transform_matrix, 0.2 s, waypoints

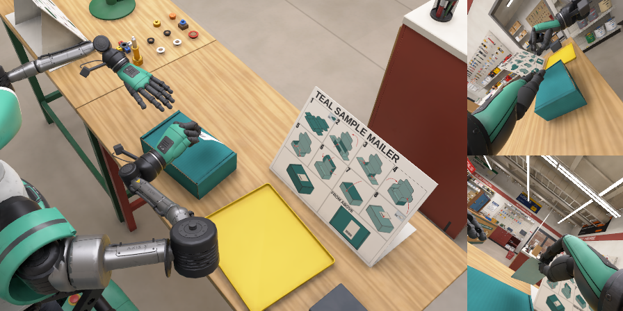R 549 -70 1020, 84 3 -54, 54 2 84, 0, tips 15 40 124, 23 50 125, 6 52 125, -10 43 56, -22 42 51. L 551 165 942, 5 -32 -95, -16 93 -32, 29, tips 55 -104 74, 26 -143 97, 4 -153 102, -18 -145 98, -40 -123 85. Base. Camera 20 -780 2048, 43 44 -79, 72 -69 0
right matrix: -0.034 0.543 0.839 0.549 0.999 0.019 0.028 -0.070 -0.001 0.840 -0.543 1.020; gripper: 0.000; thumb: 0.015 0.040 0.124; index: 0.023 0.050 0.125; middle: 0.006 0.052 0.125; ring: -0.010 0.043 0.056; little: -0.022 0.042 0.051
left matrix: -0.986 -0.159 0.054 0.551 -0.168 0.932 -0.320 0.165 0.000 -0.325 -0.946 0.942; gripper: 0.029; thumb: 0.055 -0.104 0.074; index: 0.026 -0.143 0.097; middle: 0.004 -0.153 0.102; ring: -0.018 -0.145 0.098; little: -0.040 -0.123 0.085
base: 0.000 0.000 0.000

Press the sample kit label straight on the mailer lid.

right matrix: -0.049 0.538 0.842 0.546 0.999 0.031 0.038 -0.037 -0.006 0.842 -0.539 1.004; thumb: 0.017 0.051 0.119; index: 0.022 0.044 0.123; middle: 0.006 0.048 0.123; little: -0.021 0.041 0.051
left matrix: -0.994 -0.100 0.043 0.564 -0.108 0.937 -0.332 0.149 -0.007 -0.334 -0.942 0.928; middle: 0.004 -0.153 0.103; little: -0.040 -0.124 0.085
